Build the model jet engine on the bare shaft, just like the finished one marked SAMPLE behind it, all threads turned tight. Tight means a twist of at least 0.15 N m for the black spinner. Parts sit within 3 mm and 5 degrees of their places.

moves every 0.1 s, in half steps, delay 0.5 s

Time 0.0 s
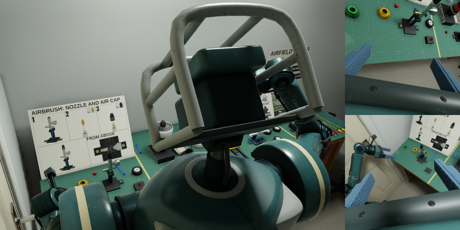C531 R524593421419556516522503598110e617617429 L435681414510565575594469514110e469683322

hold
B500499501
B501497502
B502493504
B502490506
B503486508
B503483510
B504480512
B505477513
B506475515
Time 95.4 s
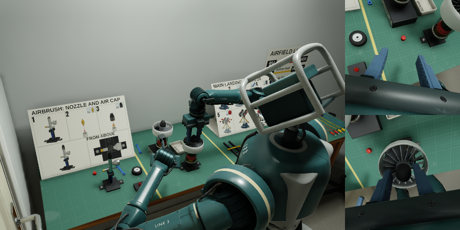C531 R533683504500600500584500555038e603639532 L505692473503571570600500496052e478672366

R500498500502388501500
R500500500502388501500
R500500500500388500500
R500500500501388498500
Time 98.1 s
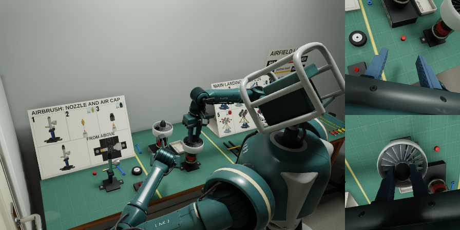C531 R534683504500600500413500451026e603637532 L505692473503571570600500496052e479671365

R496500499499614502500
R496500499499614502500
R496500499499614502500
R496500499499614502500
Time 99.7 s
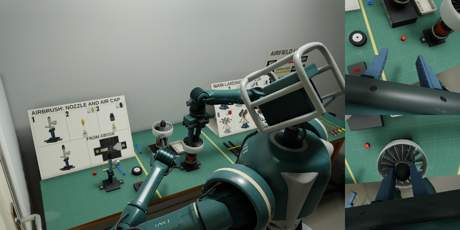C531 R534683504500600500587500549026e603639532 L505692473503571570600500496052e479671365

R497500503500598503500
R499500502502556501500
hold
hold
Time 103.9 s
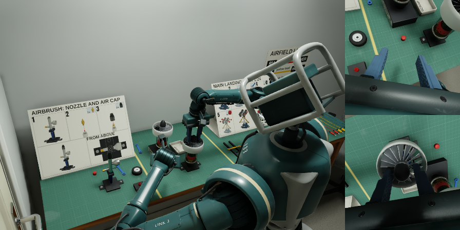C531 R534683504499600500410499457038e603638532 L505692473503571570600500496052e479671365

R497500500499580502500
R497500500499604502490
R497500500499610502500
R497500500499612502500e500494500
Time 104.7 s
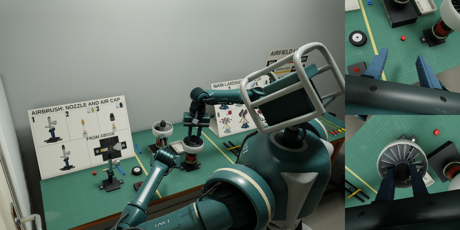C531 R534683504500600500400500503026e603638532 L505692473503571570600500496052e479671365

R496500499499612502500
R496500499499612502500
R494500501499612502500
R496500502499612502500
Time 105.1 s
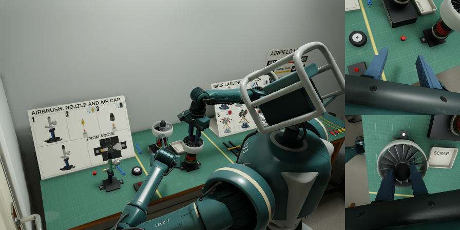C531 R534683504500600500433500574026e603638532 L505692473503571570600500496052e479671365

R496500502499612502500
R496500502499612502500
R496500502499612502500e500498500
R496500502500614503500
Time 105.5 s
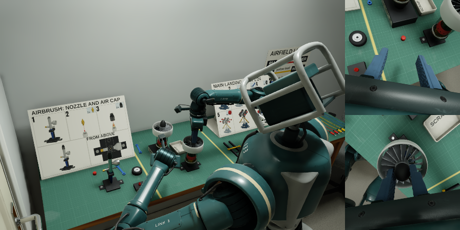C531 R534683504500600501507499600026e603638532 L505692473503571570600500496052e479671365

R496500502500614503500
R496500502499612502500
R496500502499612502500
R497500503499612502500
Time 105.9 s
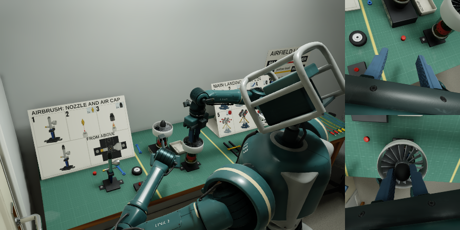C531 R534683504501600500577499564026e603639532 L505692473503571570600500496052e479671365

R497500503500610503500
R497500503500576503500
R499500502500532500500
hold
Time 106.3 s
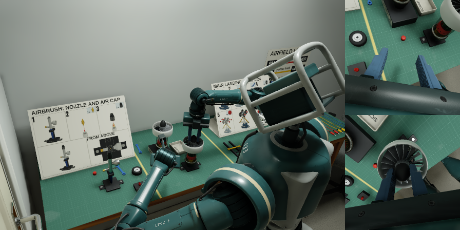C531 R534683504500600500599500488026e603639532 L505692473503571570600500496052e479671365

hold
R499500502500500500512
hold
hold
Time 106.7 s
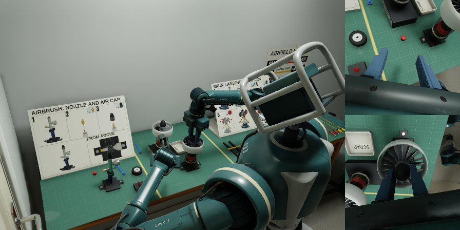C531 R534684504500600500567500426026e603640532 L505692473503571570600500496052e479671365

hold
R500500500500484500500
R500500500502442501500e500494500
R500500500502406501500
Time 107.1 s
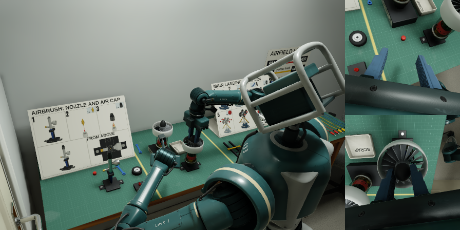C531 R534683504500600500565500424032e603640532 L505692473503571570600500496052e479671365

R500500500500392500500
R500500500500390500500
R500500500503388500500
R500500500503388500500
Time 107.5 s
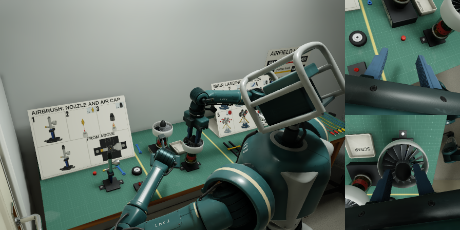C531 R534683504500600500568500427038e603640532 L505692473503571570600500496052e479671365

R500500500500388500500
R500500500500390500500
R500500500502390501500
R500500500503390500500
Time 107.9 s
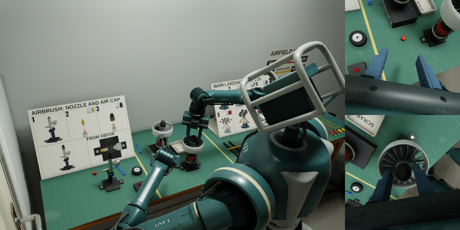C531 R533684504499600500600500491038e603639532 L505692473503571570600500496052e479671365

R500500500501390498500e502494501
R500500500500388500500
R500500500500388500500
R500500500502390501500
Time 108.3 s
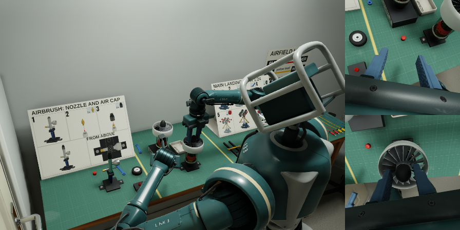C531 R533684504499600500575501566038e603639532 L505692473503571570600500496052e479671365

R500500500502390501500
R500500500501390498500
R500500500501388498500
R500500500500388500500
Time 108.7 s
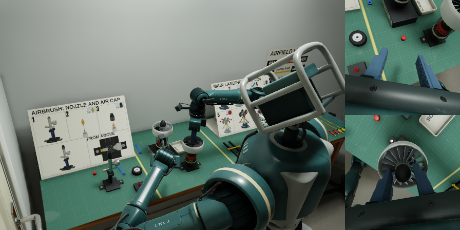C531 R533684504500600500505500600038e603638532 L505692473503571570600500496052e479671365

R500500500502388501500
R500500500502390501500e500494500
R500500500501390498500
R500500500501406498500
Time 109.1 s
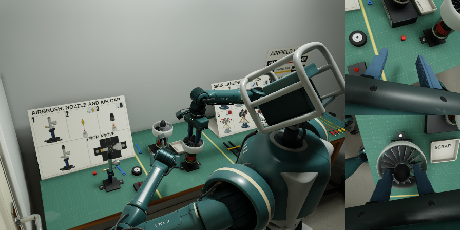C531 R534683504499600500432500573038e603639532 L505692473503571570600500496052e479671365

R500500500500446500500
hold
R500500500500498500500
hold
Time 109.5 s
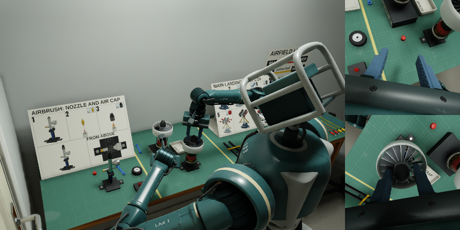C531 R534684504499600500400499501038e603638532 L505692473503571570600500496052e479671365

R500500500500500500477
hold
hold
hold
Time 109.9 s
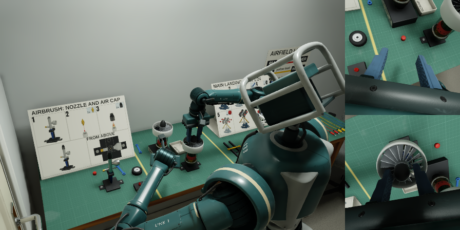C531 R534683504499600500409500459038e603638532 L505692473503571570600500496052e479671365

R498500499500518500500
R498500499500560500500
R497500500499594502500
R497500500499610502500
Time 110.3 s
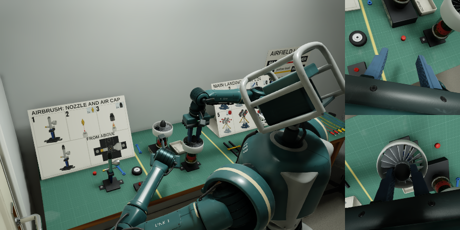C531 R534684504500600500409500459027e603638532 L505692473503571570600500496052e479671365

R497500500499614502500
R497500500499614502500
R496500499499614502500e502494501
R496500499499614502500
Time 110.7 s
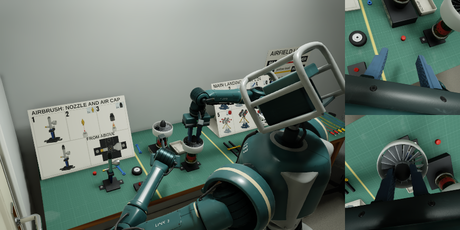C531 R534684504500600500403500476027e603638532 L505692473503571570600500496052e479671365

R496500499499614502500
R496500499499614502500
R496500499499614502500
R494500501499614502500
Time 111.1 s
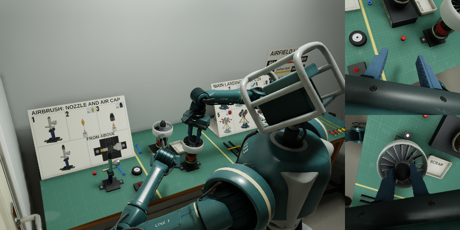C531 R534684504500600500415500553027e603639532 L505692473503571570600500496052e479671365

R494500501499614502500
R496500502499614502500
R496500502499606502500
R496500502499580502500
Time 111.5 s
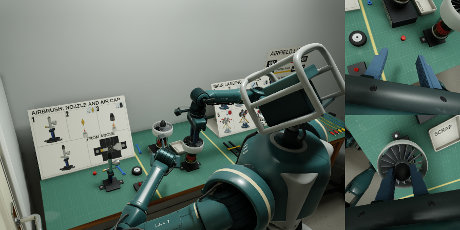C531 R534684504500600501480499598027e603638532 L505692473503571570600500496052e478672366

R496500502500558503500
R496500502500550503500
R496500502500548503500
R496500502499548502500
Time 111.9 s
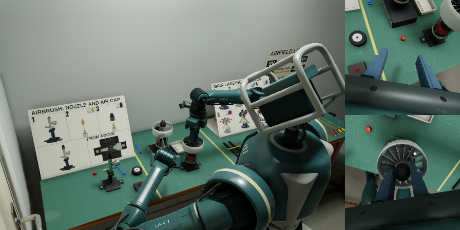C531 R534684504501600500565499576027e603639532 L505692473503571570600500496052e478672366

R497500500499548502500
R497500500499548502500
R498500499500544500500
R498500499500532500500
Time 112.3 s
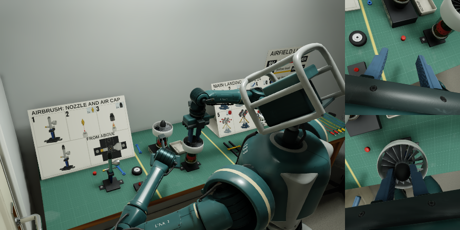C531 R534684504500600500591500542027e603639532 L505692473503571570600500496052e478672366

R497500497500522500500
R497500497499518502500
R496500499499518502500
R496500499499518502500
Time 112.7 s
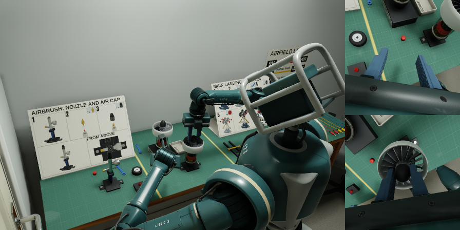C531 R534684504500600500599500514027e603639532 L505692473503571570600500496052e478672366

R497500500500518500500
R497500500500518500500
R497500500500518503500
R500500500500500500500
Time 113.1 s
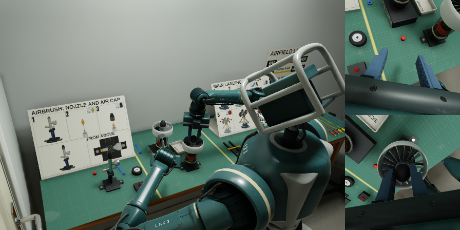C531 R534684504500600500600500494026e603639532 L505692473503571570600500496052e478672366

hold
hold
hold
hold
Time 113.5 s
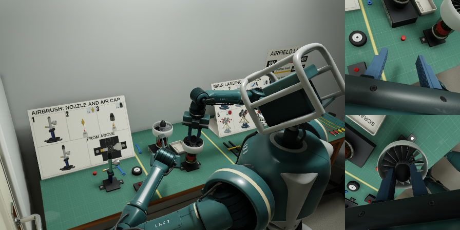C531 R534684504500600500599500485026e603639532 L505692473503571570600500496052e478672366

R500500500500506500500
R500500500500516500500
R500500500500522500500
R500500500500522500500
R500500500500516500500
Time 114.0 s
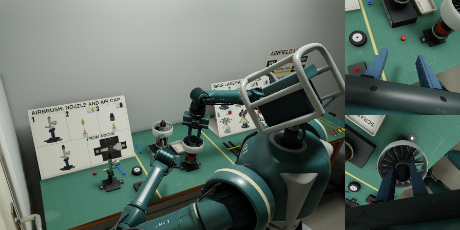C531 R534684504500600500599500484026e603639532 L505692473503571570600500496052e478672366

hold
hold
R500500500500502500514
hold
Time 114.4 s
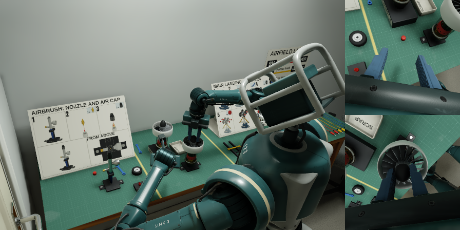C531 R534684504500600500597500474026e603639532 L505692473503571570600500496052e478672366

hold
hold
R500496500
R500476500
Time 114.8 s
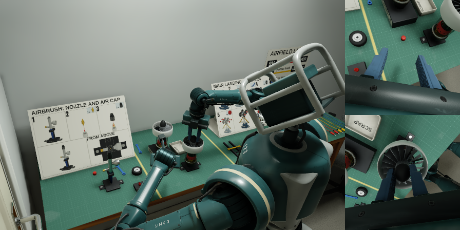C531 R534684504500600500595500470027e603639532 L505692473503571570600500496052e478672366

R502454504
R516446521504500508500
R533452542509500518500
R549476563514500524500
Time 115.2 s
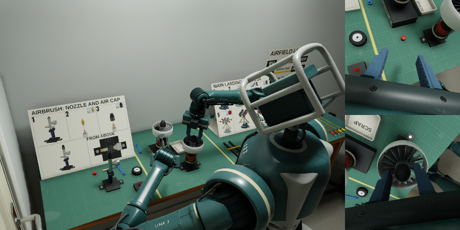C531 R534684504500600500595500469040e603639532 L505692473503571570600500496052e478672366

R558498575516500528500
R563508582514500530500
R563508582516500531500
R562506579517500529500
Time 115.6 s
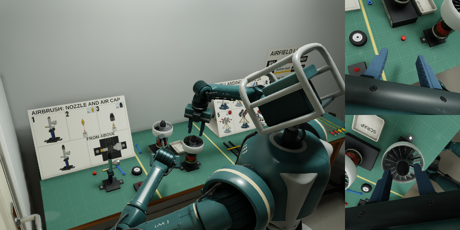C531 R536675507496600502595504469040e605636533 L505692473503571570600500496052e478672366

R560506575516500528500
R549504563512500523500
R537504546510500516500
R517502524507500508500
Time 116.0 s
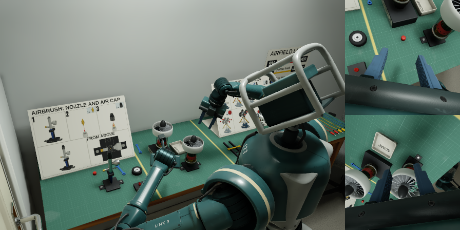C531 R548674523476596512592527471040e629637535 L505692473503571570600500496052e478672366

hold
hold
R500500500
R502500501
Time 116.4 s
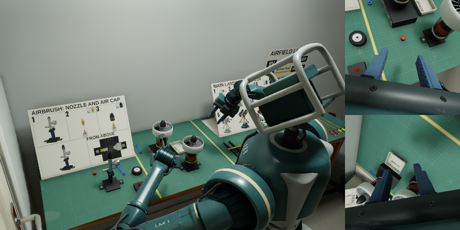C531 R559675537458588522585546475040e655638529 L505692473503571570600500496052e478672366

hold
hold
hold
hold
hold
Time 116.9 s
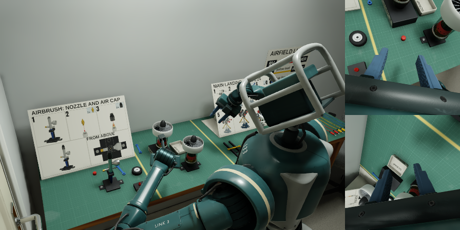C531 R561675539456587524584549476040e660638526 L505692473503571570600500496052e478672366

hold
hold
hold
hold
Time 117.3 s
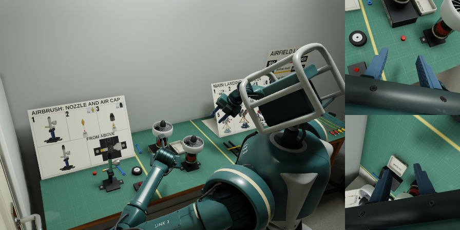C531 R561675539456587524584549476040e660638526 L505692473503571570600500496052e478672366

hold
hold
hold
hold
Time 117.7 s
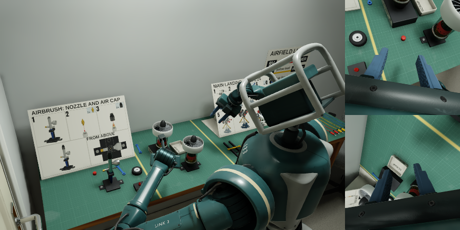C531 R561675539456587524584549476040e660638526 L505692473503571570600500496052e478672366

done
